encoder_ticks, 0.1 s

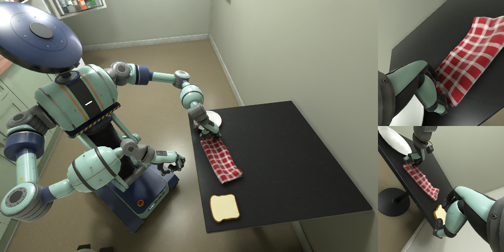R joints 89 26 -86 103 53 -58 23, 592 32 151, 37 -8 -93, 52 84 14, 18, tips 17 24 107, 17 70 108, 6 44 75, -10 40 66. L joints 52 56 -54 104 44 -91 77, 553 344 10, -14 -12 -98, -77 -61 18, 24, tips 16 -20 106, 16 -74 108, 7 -43 74, -10 -40 66. Torso joints 263. Camera 884 -186 826, -44 50 -75, 78 62 -5
3060,2339,1068,3219,2655,1388,2306,18,17,24,107,17,70,108,6,44,75,-10,40,66,2641,2682,1428,3236,2553,1013,2929,24,16,-20,106,16,-74,108,7,-43,74,-10,-40,66,263

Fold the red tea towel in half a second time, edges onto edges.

3060,2338,1068,3219,2655,1388,2306,18,17,24,107,16,70,108,6,44,75,-10,40,66,2650,2694,1432,3254,2543,1019,2911,26,16,-19,107,16,-76,108,7,-43,74,-10,-40,67,263
